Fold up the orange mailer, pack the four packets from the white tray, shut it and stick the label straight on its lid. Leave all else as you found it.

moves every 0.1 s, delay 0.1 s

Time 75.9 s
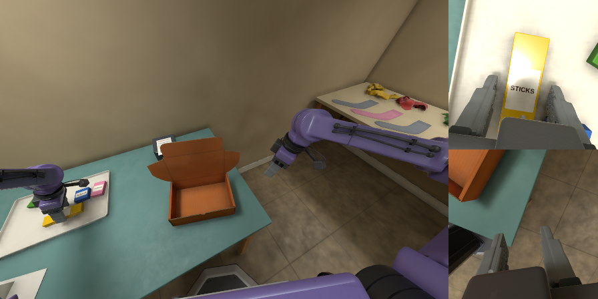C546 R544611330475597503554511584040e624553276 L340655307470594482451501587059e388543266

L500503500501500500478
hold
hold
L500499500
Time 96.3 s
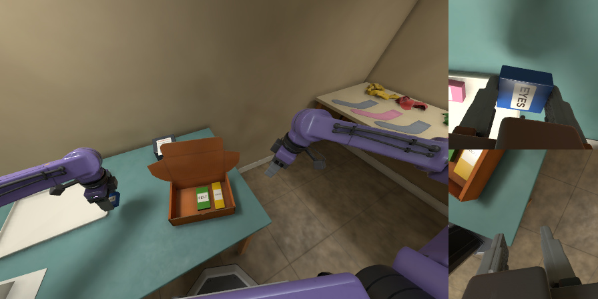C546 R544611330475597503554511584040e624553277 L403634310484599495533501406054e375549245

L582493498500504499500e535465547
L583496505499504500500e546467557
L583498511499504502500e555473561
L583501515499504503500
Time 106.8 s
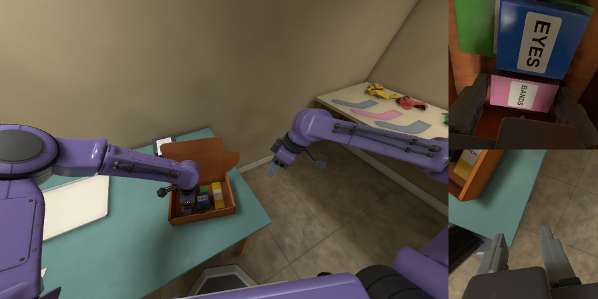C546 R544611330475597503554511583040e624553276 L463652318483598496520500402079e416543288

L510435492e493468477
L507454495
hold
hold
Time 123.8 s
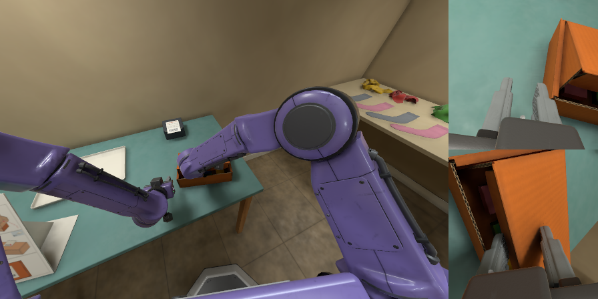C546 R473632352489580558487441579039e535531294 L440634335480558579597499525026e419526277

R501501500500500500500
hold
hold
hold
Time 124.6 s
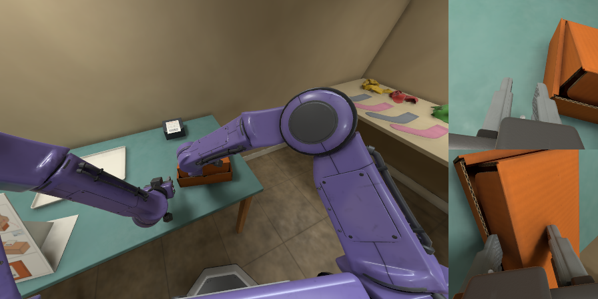C546 R473633350494592539487460591054e541537301 L440634335480558579597499525026e419526277

R503506487463500495500
R502507486469500497500
R501510489480499498500
R500512492 L498499504500502502500
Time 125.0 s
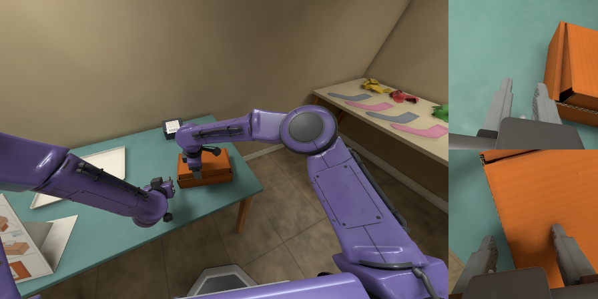C546 R474635345499600502486498599065e544550308 L440634335480558579597499525026e419526277

R500514496 L492496527501508513500
R500513497 L485492554503516525500e521502510
R500511499 L480490575504520534500e530507517
R500509500 L478489581504521537500
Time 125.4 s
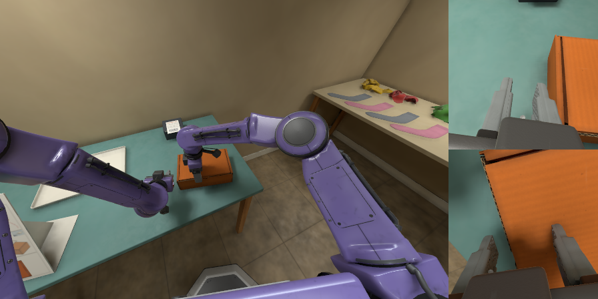C546 R474639345500600501485499599065e543552309 L436632349479551583597521511026e425527280

R500507500 L478489581503520538500
R500502500 L480488578502518539500
R500491500 L486489574500516540500
R503479503499500500478 L493490570498514541507
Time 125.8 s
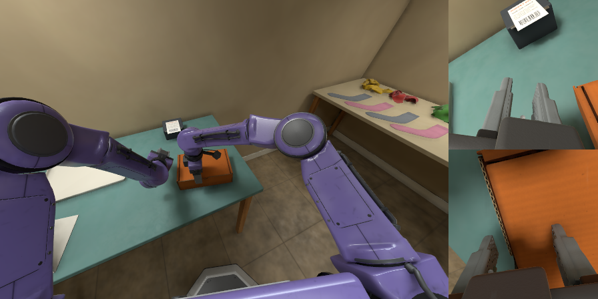C546 R474640344500600501485499599065e543552309 L429629377477539589577563492026e438534288

R518472522501500503500 L501490564496512542500e539531517
R536473542504501506460 L508490559494510542507e529533516
R550478559506501508479 L512495556492508541500e518538516
R554480564506500508477 L513504555490506538500e510545517
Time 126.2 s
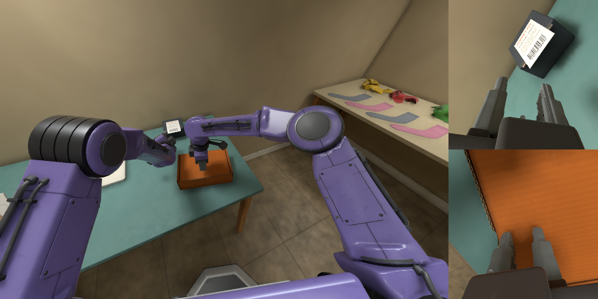C546 R483631356494600504486495599022e553549310 L430626399471532590536591479037e449545294

R553481564506500508500 L507520549492504527500e495554518
R550481560506500508500 L499530539495502516500e487558517
R535487541505500506500 L494527523e488544511
R517493521 L495515510
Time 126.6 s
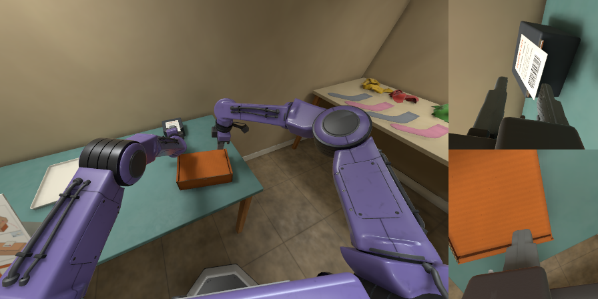C546 R501625376484598511487487598000e566551311 L431634413467531589511595471037e447563299

hold
hold
hold
hold
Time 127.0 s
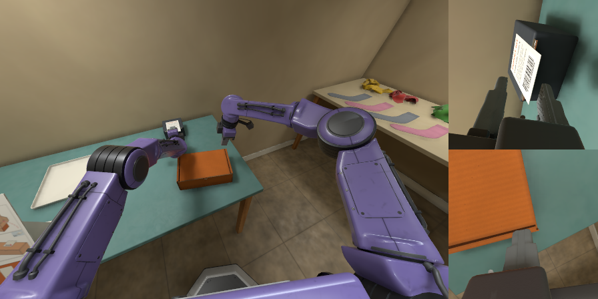C546 R502624378484598512486486598000e566552312 L431634414466531589511595471037e446565300

hold
L497507509
L494513517500500500491
L492516522
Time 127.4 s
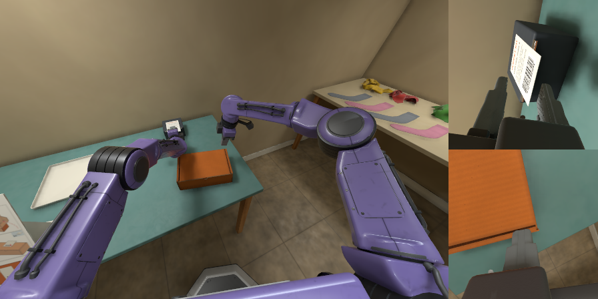C546 R501624378484598512486486598000e566552312 L430636417466531589511595471028e445570300

L493511519
L495505511
L498501504
hold
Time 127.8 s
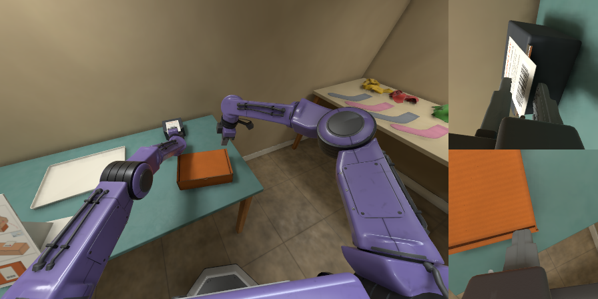C546 R501624378484598512486486598000e566552311 L428639421466531589511595471028e443580300

hold
hold
L500500500500500500472
hold
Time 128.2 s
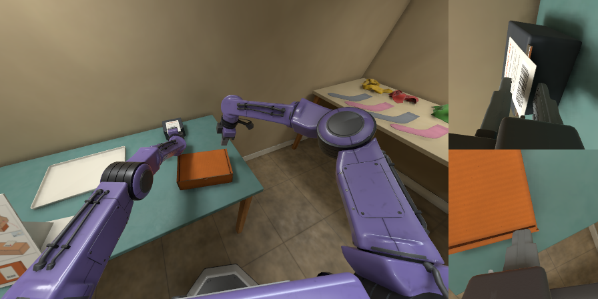C546 R501624378484598512486486598000e566552311 L428639421466531589511595471011e443580300

hold
hold
L501501498
L501494497
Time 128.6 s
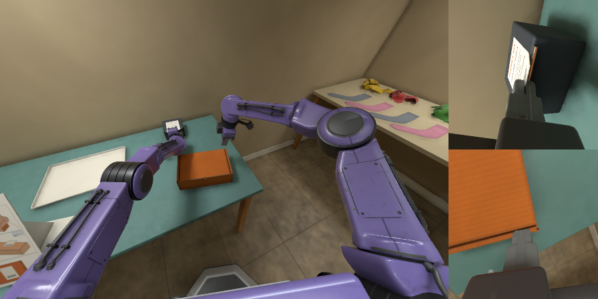C546 R501624378484598512486486598000e566552312 L428638422466530589510595472000e443579300

L502484495500500500500
L503473492503500501500
L504467490507500503500
L504466488510500504500
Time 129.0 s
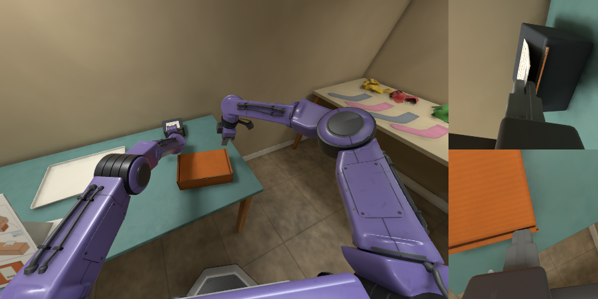C546 R501624378484598512486486598000e566552312 L429631419466527590509596475000e445569300

L503472490510500504500
L502482494507500502500
hold
hold
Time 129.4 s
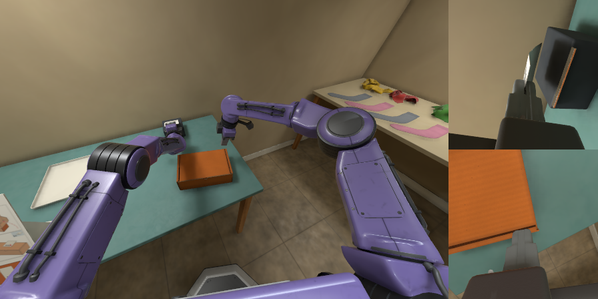C546 R501624378484598512486486598000e566552312 L430623417466517592506598484000e448563299

hold
L516502479500501500500e500482497
L534503458501503501500e497467493
L550502442501505501500e499459490
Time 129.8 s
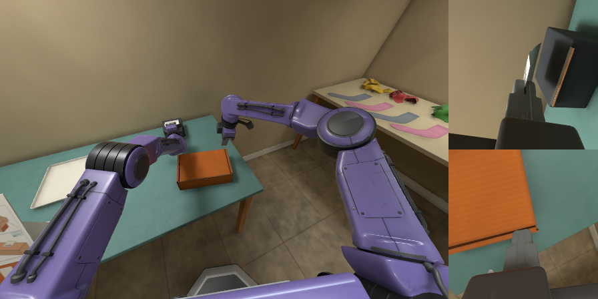C546 R502624378484598511486486598000e566552311 L434624411466517593506599484000e448558298

L554501439502505501500e500465489
L554502439502505500500e503472490
R500500500 L553504439501505500500e505478491
L553503440501505500500e506483492
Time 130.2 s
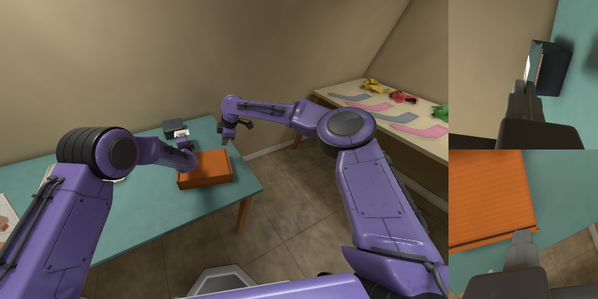C546 R501624378484598511486486598000e566552312 L453625390472515595504599485000e448547294

L553502439501505500500e509488493
L553502439502505501500e510494496
L552503439502505501500e516497496
L550505441502505501500e518502498
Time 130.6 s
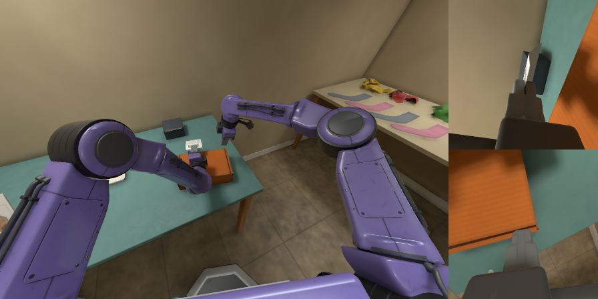C546 R501624378484598512486486598000e566552312 L471625369478514597503599487000e452543292

L546508445502504500500e519509500
L533514459501503500500e513516504
L520521473e507523508
L508525486e501527510
